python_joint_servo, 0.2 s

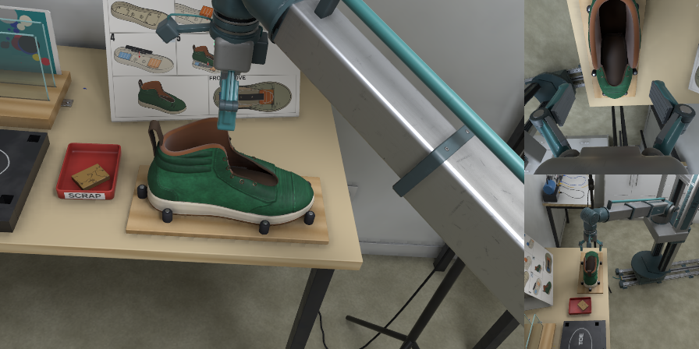R joints -34 108 202 207 0 -107 -46, 734 468 1036, 1 1 -100, 99 -17 1, 96. Torso joints 502. Camera 117 595 1509, 68 -22 -69, -20 -97 12
arm.servo_j([-0.599, 1.889, 0.202, 0.207, 0.005, -1.873, -0.799])
arm.gripper.move(0.096)
torso.move(0.502)

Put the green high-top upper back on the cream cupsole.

arm.servo_j([-0.600, 1.927, 0.183, 0.188, 0.006, -1.913, -0.798])
